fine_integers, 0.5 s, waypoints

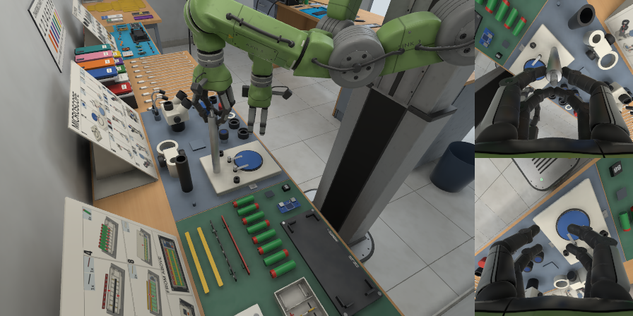R 319 -141 129, 2 0 -100, 55 84 1, 42, tips 19 -29 147, 18 29 147, -18 29 146, -18 -29 147. L 467 -117 224, -1 0 -100, 67 -74 0, 19, tips 18 17 146, 18 -18 147, -18 -5 143, -18 7 143. Base. Camera 649 419 614, -30 -65 -70, -91 42 0
31863,-14068,12887,8884,29953,131,4231,1850,-2908,14663,1842,2922,14653,-1842,2881,14634,-1842,-2863,14664,46696,-11702,22424,-29260,-11360,72,1913,1814,1734,14647,1842,-1779,14666,-1842,-535,14280,-1842,656,14291,0,0,0

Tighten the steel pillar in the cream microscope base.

31876,-14037,12892,8883,29948,110,4202,1851,-2916,14661,1842,2934,14647,-1842,2893,14628,-1842,-2870,14673,46425,-9651,22313,-30619,6869,21,381,1815,428,14135,1842,254,13861,-1842,271,13874,-1842,-135,13889,2,2,2
